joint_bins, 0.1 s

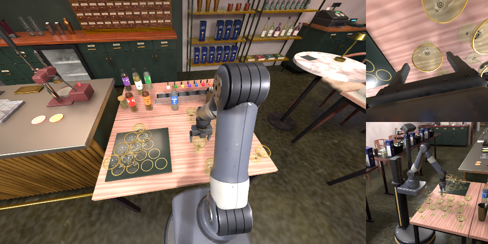R joints 2 35 104 0 41 -3, 444 -13 125, 0 0 -100, 1 -100 0, 98. Torso joints 545. Base. Head -7 48. Camera 19 144 777, 66 -8 -74, -12 -99 0

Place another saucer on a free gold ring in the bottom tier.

127 128 128 128 128 129 228 128 128 128 128 128 128
